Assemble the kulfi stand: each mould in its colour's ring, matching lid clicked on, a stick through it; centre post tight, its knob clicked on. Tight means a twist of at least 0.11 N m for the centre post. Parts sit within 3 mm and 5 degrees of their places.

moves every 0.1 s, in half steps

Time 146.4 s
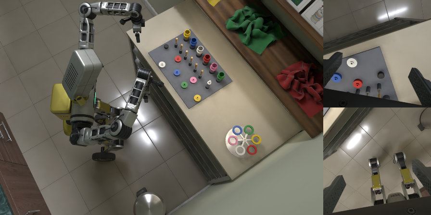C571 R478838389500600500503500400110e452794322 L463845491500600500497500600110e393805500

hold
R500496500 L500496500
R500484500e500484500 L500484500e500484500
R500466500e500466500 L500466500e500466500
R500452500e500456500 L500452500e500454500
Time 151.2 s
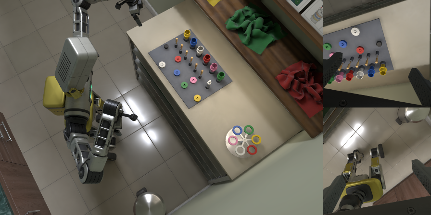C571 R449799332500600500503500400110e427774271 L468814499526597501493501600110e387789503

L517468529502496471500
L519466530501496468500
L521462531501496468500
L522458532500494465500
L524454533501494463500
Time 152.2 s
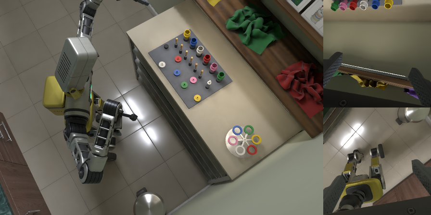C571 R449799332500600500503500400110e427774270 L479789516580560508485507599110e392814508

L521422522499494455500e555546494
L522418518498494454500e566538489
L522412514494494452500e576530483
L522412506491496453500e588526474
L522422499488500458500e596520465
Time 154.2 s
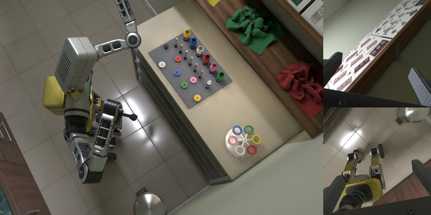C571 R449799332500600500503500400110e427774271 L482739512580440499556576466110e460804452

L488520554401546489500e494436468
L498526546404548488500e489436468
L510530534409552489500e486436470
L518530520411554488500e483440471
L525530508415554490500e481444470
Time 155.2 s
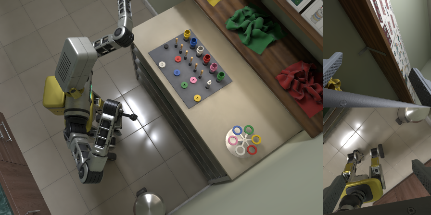C571 R449799332500600500503500400110e427774271 L492753519581445522480440423110e451773436

L535530474428540496500e465454476
L533534473431536498500e463456480
L531536472432532500500e462456481
L529540471435528503500e459458482
L526544469440522506500e460464485
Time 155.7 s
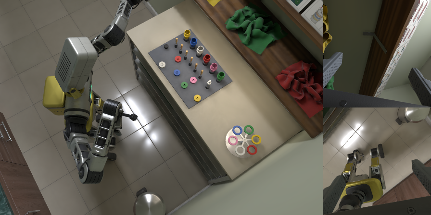C571 R449799332500600500503500400110e427774271 L501762512587458526461409484110e441761431

L523546470445518509500e462468486
L519544469452514510500e465470488
L513542471458510512500e467474489
L511540471463508510500e469478490
L511536471469508509500e473482495
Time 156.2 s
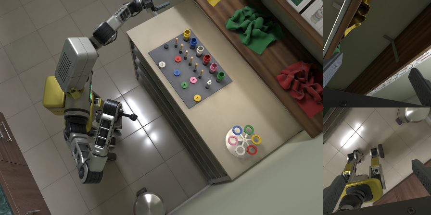C571 R449799332500600500503500400110e427774271 L505774504593478529469410529110e431754427

L508532472473506509500e475484494
L506526475480506509500e480486495
L504522479484504507500e483490497
L502516485487502506500
L502510489492502505500
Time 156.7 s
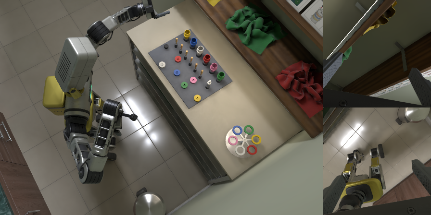C571 R449799332500600500503500400110e427774271 L507781498595490528477415547110e426751426

hold
hold
hold
L500500500 B500500498
B500500489
B500500475
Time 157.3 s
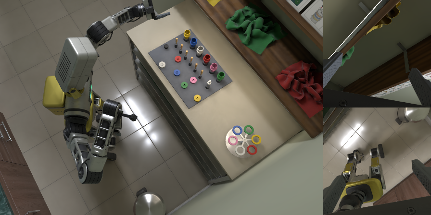C571 R449799332500600500502500400110e426774270 L508781496596491527478415549110e427751425

R499500497 L501500498 B500500460
L502500497 B500500447
L502500496 B500500437
B500500431
L501500498 B500500427
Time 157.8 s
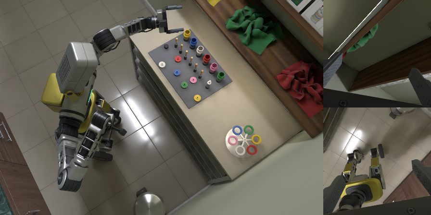C571 R438799318500600500482500402110e403774262 L530781467599491507489415552110e435751414

L501500498498502499500 B500500427
R498500499 B500500430
L498500502500500500500 B500500436
B500500445
B500500457
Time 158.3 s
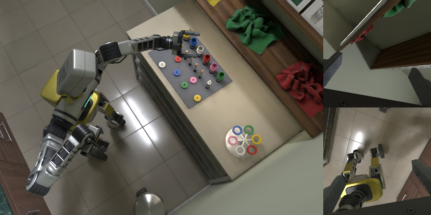C571 R421799305500600500458500409110e374774260 L547781426598491482502415553110e443751399

R502500502 L500500502 B500500471
L500500504 B500500485
R504500502 L500500506
hold
hold
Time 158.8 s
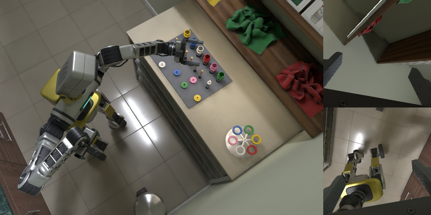C571 R417799303500600500453500412110e367774260 L549781417597491476505415553110e444751396

hold
hold
L500500502
L500502506502498500500
L502504512506496500500
L501506518512496500500
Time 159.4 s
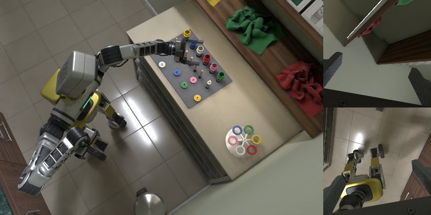C571 R417799303500600500453500412110e367774260 L549782419597491478504415552110e444751396

L503508524516494498500
L503510532518492499500
L503512540522490499500e518514489
L501512546528488499500e520516487
L501512550532488501500e522518487
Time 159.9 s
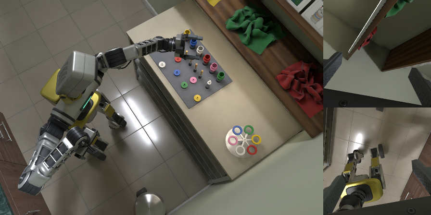C571 R417799303500600500453500412110e367774260 L550785428599494484500406534110e448754394

L498510556536486501500e524520489
L496508560542486501500e526522487
L494506564546484501500e528524487
L492502566550484501500e530528487
L488498566554484502500e532532485
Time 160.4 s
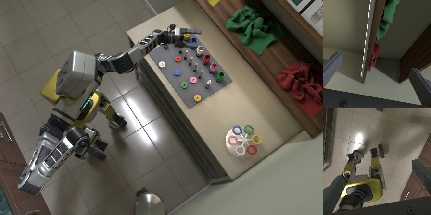C571 R417799303500600500453500412110e367774260 L548786444600500496500400494110e456760391

L484492564560484504500e533536483
L482486562564484506500e533540483
L480480557568486506500e532542485
L478472553572486508500e532546485
L477466545576486510500e533550483
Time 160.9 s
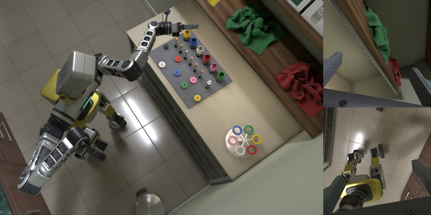C571 R417799303500600500453500412110e367774260 L543782460599504511510422438110e465770387

L477460533580488512500e531552483
L477454521582488512500e529556483
L478448509586490514500e529562483
L480444493590492517500e526564485
L485442480591492519500e524568485
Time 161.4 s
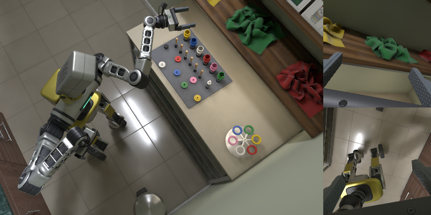C571 R417799303500600500453500412110e367774260 L537769465597504524524491403110e472786383

L489442462593494519500e522574487
L492446444595494521500e516574486
L496456436597492525500e514576490
L501474450603480535500e518586503
L504496496603456547500
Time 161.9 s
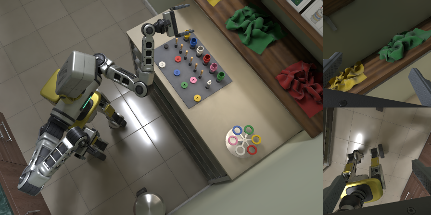C571 R417799303500600500453500412110e367774260 L535757451593501536523576439110e477807380

L501506542597434551500
L488494560591424545500e521584541
L481474547591424539500e515576542
L479454519595428537500e511576548
L480434485605430537500e508576558
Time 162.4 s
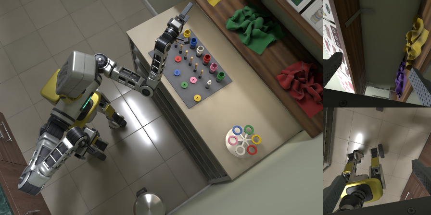C571 R417799303500600500453500412110e367774260 L533753461554479582493595530110e482829391

L482418445619432533500e504578568
L483414407625440528500e500576578
L479424381621450520500e496566582
L476444363616458513500e494554584
L476472347610464511500e490546586
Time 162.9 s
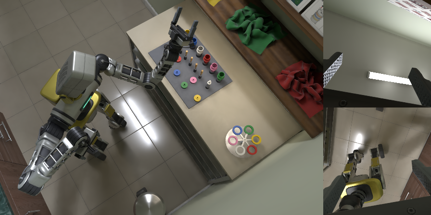C571 R417799303500600500453500412110e367774260 L528733436530413539443517581110e482847411

L483504337608468509500e486540586
L489534334606470509500e484532586
L497568338604472509500e480528585
L502598346602474509500e480518585
L504624360600478507500e478512583
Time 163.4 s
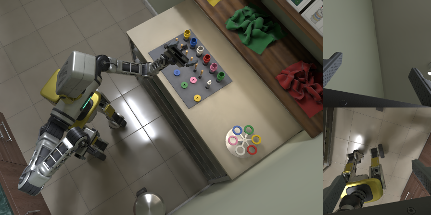C571 R417799303500600500453500412110e367774260 L528746392540418459427445540110e477855432

L507642382598480507500e476506577
L505656404594482507500e476500571
L502666426590484507500e476496567
L499670450586488506500e476494561
L497666472582490506500e478490555
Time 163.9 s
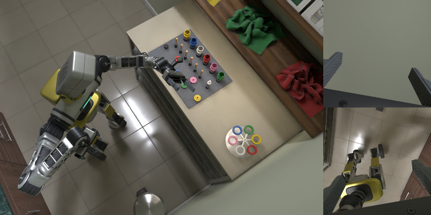C571 R417799303500600500453500412110e367774260 L529789369555477420430434471110e470856450

L492660490578492506500e481488551
L490652506574494506500e481486545
L485640520568496508500e483484542
L483628530562496508500e485484538
L481614535556498508500e487484532
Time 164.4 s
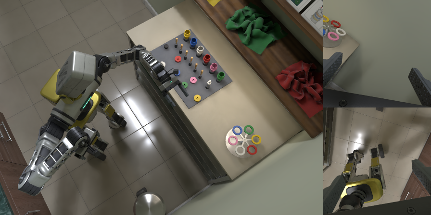C571 R417799303500600500453500412110e367774260 L526829371559533427437463432110e464853462

L481598539552498506500e487484528
L481584539546500505500e489484524
L481572539540500505500e491486520
L483560538534500505500e492488516
L485548532530500505500e496490512
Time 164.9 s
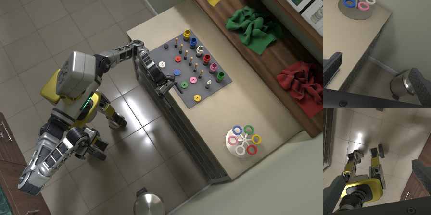C571 R417799303500600500453500412110e367774260 L521851382557562447438490422110e461850468

L487536526524500505500e498490510
L491526520516500502500e498492506
L494516514510500502500e498496506
L498508508506500502500
hold
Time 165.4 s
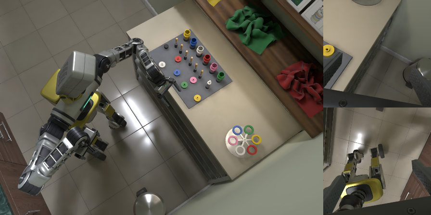C571 R417799303500600500453500412110e367774260 L519857386556571456438500421110e460848470

hold
hold
B502500501
B509500504
B519500508
B529500512
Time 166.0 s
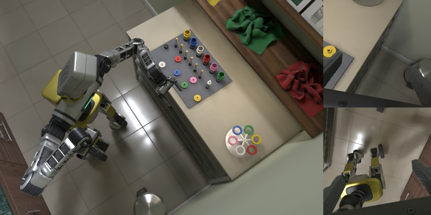C571 R421799302500600500454500411110e372774258 L522857386556571457439500421110e463848469

B539501515
B548501519
B555501522
L502502500 B561501524
B565501526
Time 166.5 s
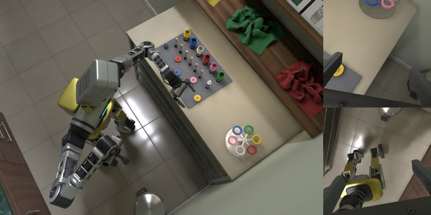C571 R451799293500600500461500408110e405774247 L545857385559571461445500416110e479848463

R502500500 B567502527
B568502527
B567502527
B565501526
B560501524
